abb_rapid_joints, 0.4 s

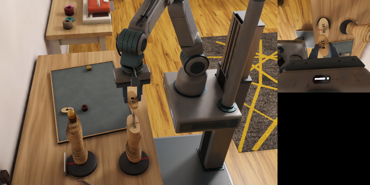R joints 0 18 60 91 -16 80 145, 375 335 316, 0 0 -100, 99 10 0, 36. Torso joints 497. Base. Camera 438 1070 1014, -9 -73 -67, -99 11 1
MoveAbsJ [-0.1,18.1,59.8,90.7,-16.1,80.3,145.4], vmax, fine, tool0;
g_MoveTo 35.6;
Set_torso [496.9];
Set_base [0.0,0.0,0.0];

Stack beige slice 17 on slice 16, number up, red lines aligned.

MoveAbsJ [-8.2,24.9,58.7,86.6,-21.5,80.2,152.1], vmax, fine, tool0;
g_MoveTo 31.4;
